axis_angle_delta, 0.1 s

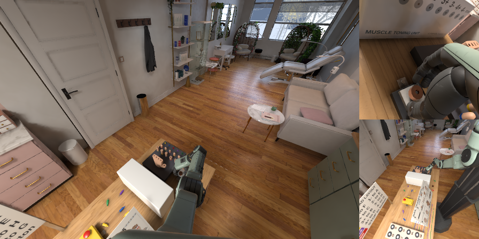R 61 -565 889, 0 0 -100, 100 9 0, 40, tips 19 27 148, 31 85 150, 8 86 150, -14 49 80. Base. Head -86 40. Camera 36 -86 1817, 5 -76 -65, -100 -7 0

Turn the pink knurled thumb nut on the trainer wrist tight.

position: 0.0 0.0 0.0; rotation: -0.04 0.21 -0.98 0.1; gripper: 3.0; thumb: 0.0 0.3 0.0; index: 0.0 -0.7 -0.1; middle: 0.0 -0.5 0.0; ring: 0.0 0.0 0.0
base: 0.0 0.0 0.0
head: 0.1 0.0
